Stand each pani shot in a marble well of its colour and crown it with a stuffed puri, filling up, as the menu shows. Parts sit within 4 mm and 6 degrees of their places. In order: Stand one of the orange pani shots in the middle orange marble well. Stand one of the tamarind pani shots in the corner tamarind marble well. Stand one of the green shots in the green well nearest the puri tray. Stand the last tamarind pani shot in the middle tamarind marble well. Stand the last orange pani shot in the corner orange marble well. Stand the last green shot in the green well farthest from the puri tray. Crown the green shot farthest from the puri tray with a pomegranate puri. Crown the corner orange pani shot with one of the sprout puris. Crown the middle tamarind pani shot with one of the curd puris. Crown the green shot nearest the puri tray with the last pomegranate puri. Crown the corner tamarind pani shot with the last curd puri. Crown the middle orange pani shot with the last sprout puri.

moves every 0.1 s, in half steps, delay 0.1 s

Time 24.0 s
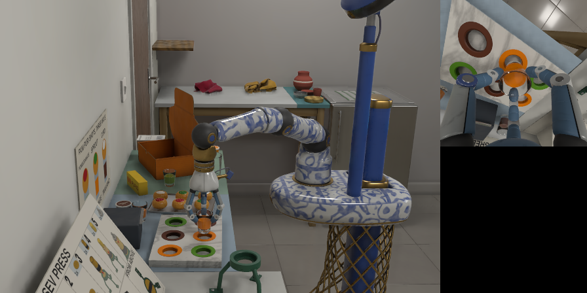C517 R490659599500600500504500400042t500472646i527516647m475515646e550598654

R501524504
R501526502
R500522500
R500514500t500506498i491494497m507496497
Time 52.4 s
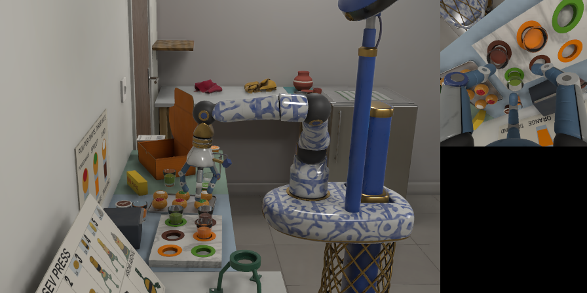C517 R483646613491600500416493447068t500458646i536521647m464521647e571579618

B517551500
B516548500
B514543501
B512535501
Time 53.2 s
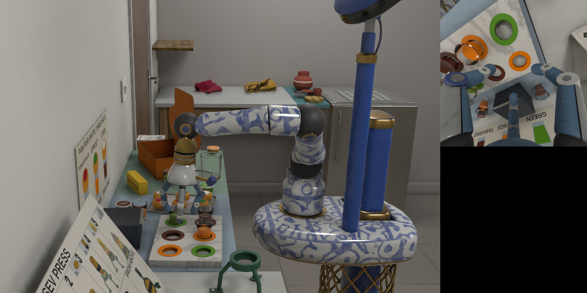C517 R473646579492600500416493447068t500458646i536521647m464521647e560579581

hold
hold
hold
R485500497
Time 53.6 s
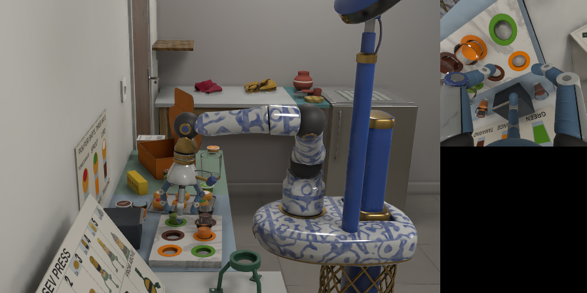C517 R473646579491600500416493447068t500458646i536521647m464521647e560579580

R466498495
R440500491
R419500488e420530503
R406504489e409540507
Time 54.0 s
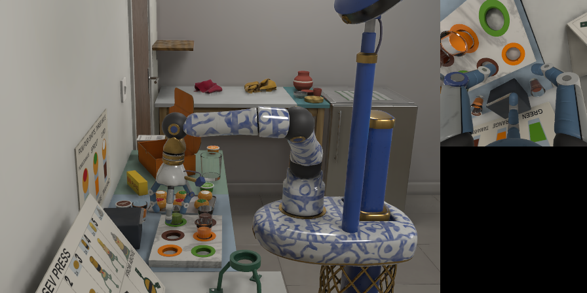C517 R464646577492600500416493447068t500458646i536521647m464521647e552581581

R403508486e405542518
R403514486e402546527
R403520486e399554536
R407532487498502504500
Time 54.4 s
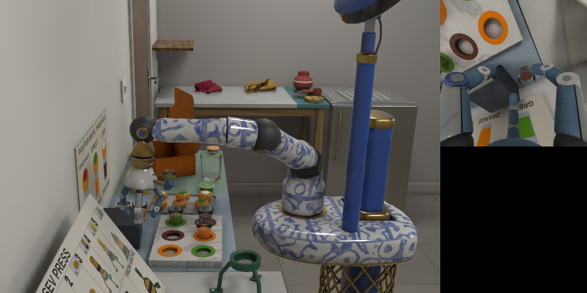C517 R443648574493600501416494447068t500458646i536521647m464521647e531590584

R421540488
R450538491
R473532497
R490516498
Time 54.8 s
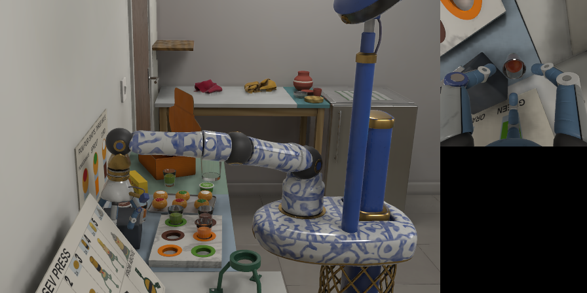C517 R428656572492600500415493448068t500458646i536521647m464521647e512603594

hold
hold
R500500500
R500502500
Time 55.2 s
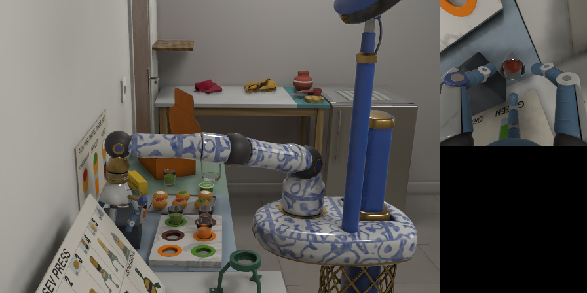C517 R428658572491600500415492448068t500458646i536521647m464521647e511604594

R500512500
R500526500
R500532500
R500532500t500502500i498499500m503499500
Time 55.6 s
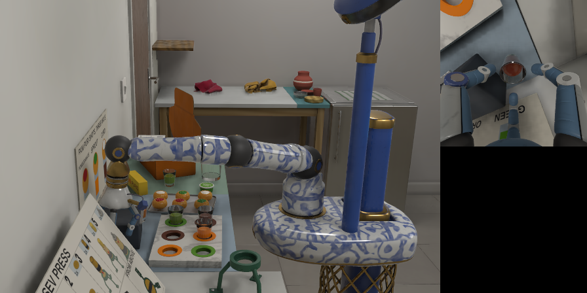C517 R428662572491600500415492448068t500458646i536521647m464521647e512605593

R500528500t500505500i496497500m505498500
R500522500
R500514500t500505500i496497500m504497500
R500506500t500505500i495498500m504497500
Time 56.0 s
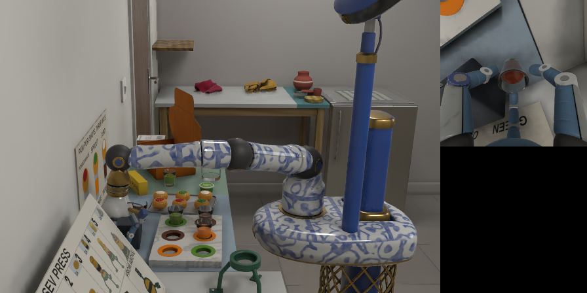C517 R428667572491600500415492448060t500462646i533519647m468519647e513607591

Ri495498500m504497500
Rt500504500i495498500m505497500
Rt500504500i496497500m505497500
Rt500504500i496497500m505497500
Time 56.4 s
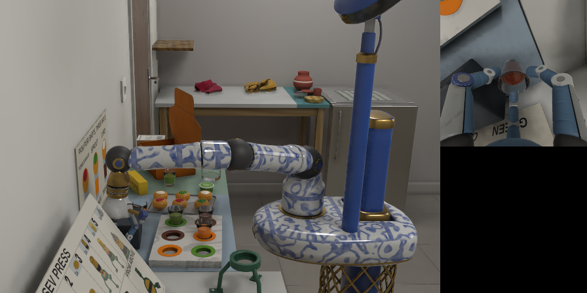C517 R428668572491600500415492448048t500467646i528516647m472516647e513607591

R500498500t500499500i498499500m501500500
R500488500t500503499i495498498m504497498
R501476502t500507498i491495497m509495497
R510454502t500510497i488494495m512493495
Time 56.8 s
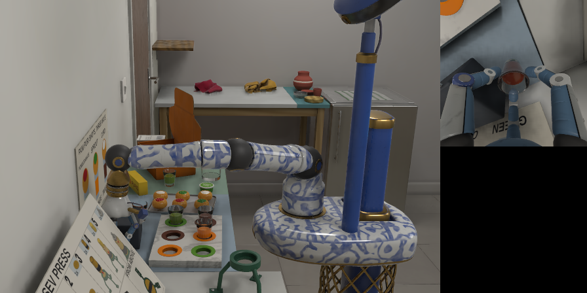C517 R428666572491600500415492448046t500468647i526515647m474515647e512607591

R521434503i489494496e516470494
R545428506m511494496
R567438508
R586460513
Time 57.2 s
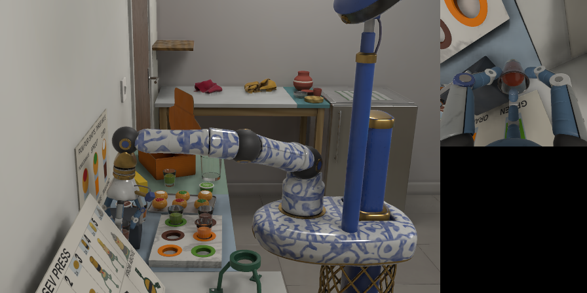C517 R435653572491600499415492448044t500469646i526515646m475514646e518599589

R593482525e595448463
R586494548e587456475
R573500566e569458491
R561506580e552462502
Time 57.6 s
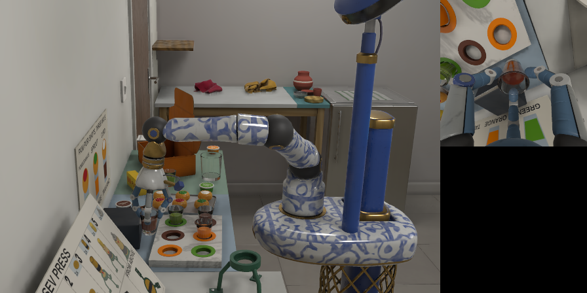C517 R453649580490599499415491448044t500469646i526515646m475514646e539587582

R551512583502500496500e538468507
R543524574e524480506
R534536561
R521534537
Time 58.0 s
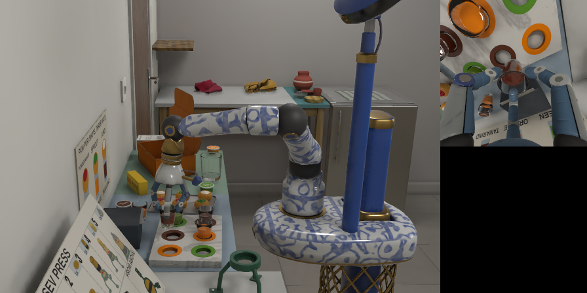C517 R464653597491600499415492448044t500469646i526515646m475514646e548579583

R510524515
R504514505
hold
hold
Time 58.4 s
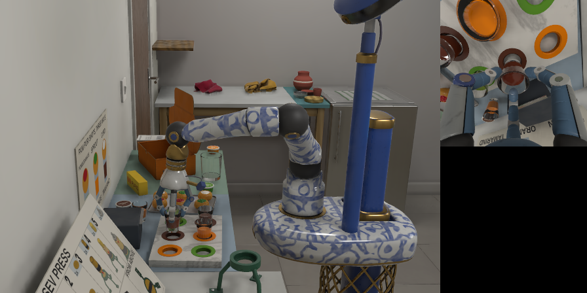C517 R466658600492600499415493448044t500469646i526515646m475514646e549579583

hold
hold
R499510498i490493496m510494496
R499524498
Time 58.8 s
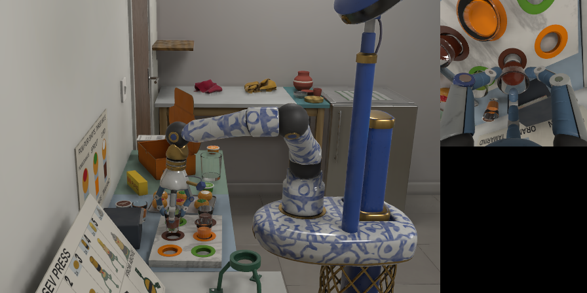C517 R466658600492600500415493448044t500469646i526515646m475514646e549579583

R500528500
R500526500
R500520500
R500514500t500507498i493495498m507495498e499510493
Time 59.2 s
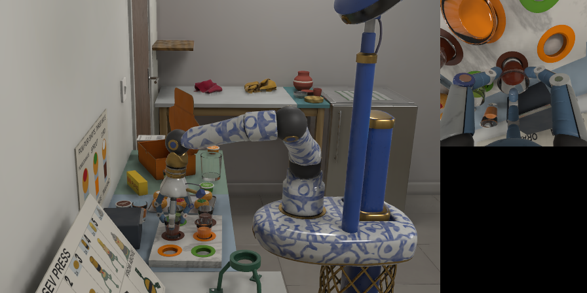C517 R466664600492600500415493448044t500469646i526514646m475514646e548581582

R501508502t500502499i497498499m503498499
R501504502t500499500i501500500m499500500
R500506500t500498500i501501500m499501500
Rt500498500i502501500m498501500
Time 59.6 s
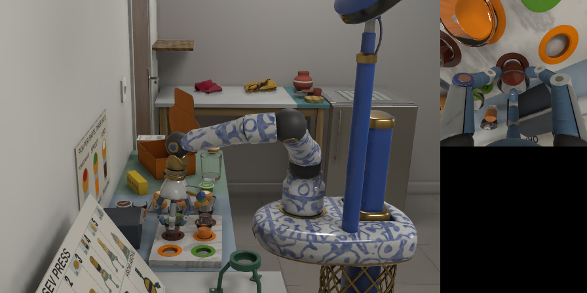C517 R466666600492600500415493448046t500468646i527515646m474515646e547582581

Rt500497500i502501500m498501500
Rt500495500i505503500m494503500
Rt500492500i508505500m491505500
hold
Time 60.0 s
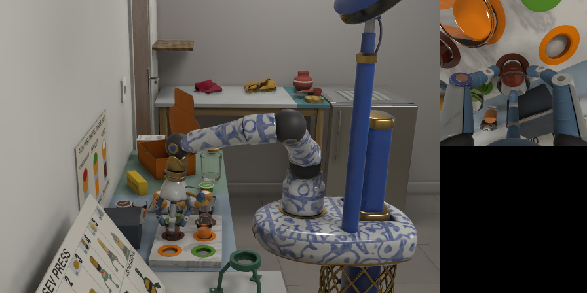C517 R466666600492600500415493448054t500464646i530517646m470517647e547582581

R500498500
R500484500
R500466503
R495442512500496500500
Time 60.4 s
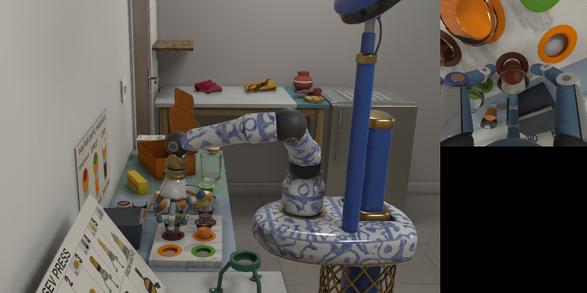C517 R466664600492600500415493447067t500458646i536520646m464520647e548582582

R482424526500490500500e492474525
R468436543500480497500e469478532
R457462558500470497500e448484537
R453484562500466497500
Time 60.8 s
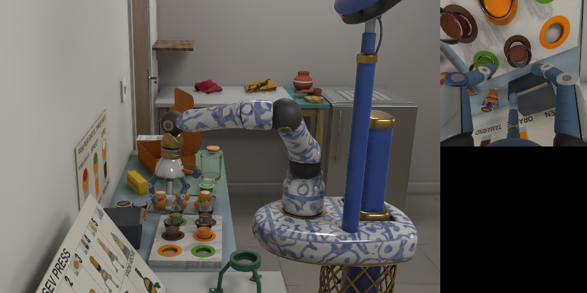C517 R461650607493600499422494438067t500458646i536521646m464521647e545576587

R454494560502466496500
R457500558502466496500
R457500558503466497500
R456500559503466497500e445514537
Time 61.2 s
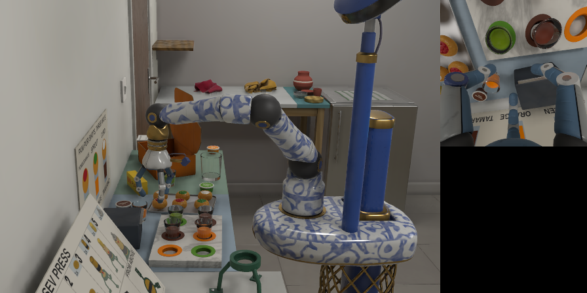C517 R451649620497600498441497420067t500458646i536521646m464521647e532575596

R453506559503466497500e440520538
R446520560502468499500e436528542
R445534558502472499500
R459538541502482499500
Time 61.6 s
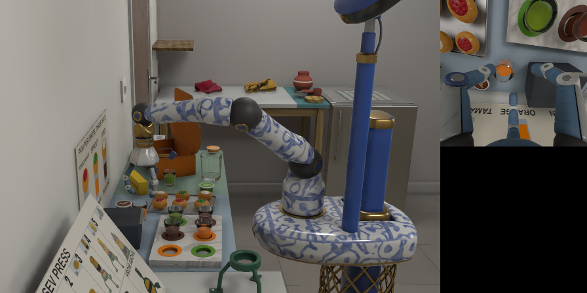C517 R440652633500600499463499407067t500458646i536521646m464521647e518580605

R477536520501492502500
R494522505
hold
R500500500500500500500
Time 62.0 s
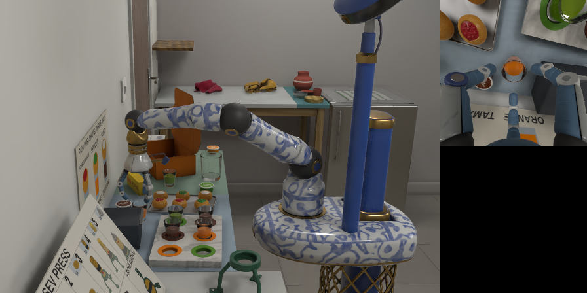C517 R436658638500600500469500405067t500458646i536521646m464521647e511585609

hold
hold
R502512499
R500524497
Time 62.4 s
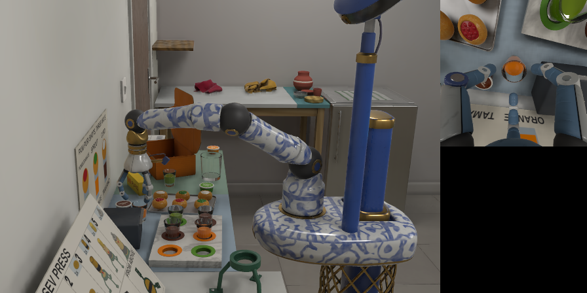C517 R435659638500600500469500405067t500458646i536521646m464521647e511585609

R499530498
R500532500t500502500i498499500m503499500
R500526500t500505500i496498500m504498500
R500520500m504498500e496512493
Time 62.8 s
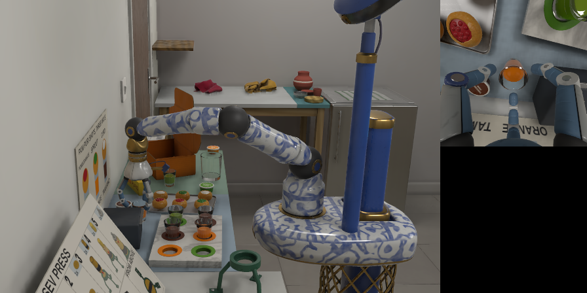C517 R435665637500600500469500405066t500459646i535520646m465520647e510587609

R500512500t500505500i496498500m504498500
R500506500t500504500i496498500m504498500
Rt500504500i496498500m504498500
Rt500504500i496498500m504498500
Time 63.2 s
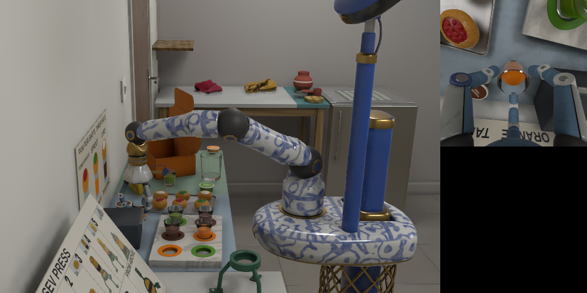C517 R435668637500600500469500405055t500465646i531518647m469518647e510589608

Rt500504500i496498500m504498500
Rt500504500i496498500m504498500
R500498500t500504500i496497500m504497500
R500488500t500499500i500499500m501499500
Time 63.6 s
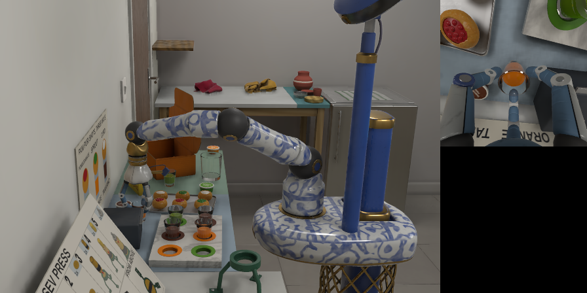C517 R435668637500600500469500405047t500469647i527516647m473516647e510589608

R503472500t500503499i496497498m504498498
R507446499t500507498i491495497m508495497
R515424495t500510497i488494496m511494496
R532416485500498500500e539458493
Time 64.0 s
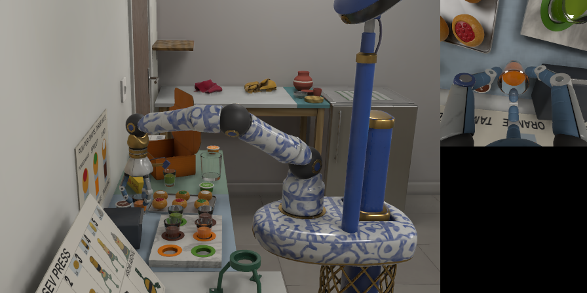C517 R436659637500600500469500405045t500470647i526515646m474515646e511585608

R549418474e552454481
R563440456499496498500i490493496e566454472
R568466441
R558486421
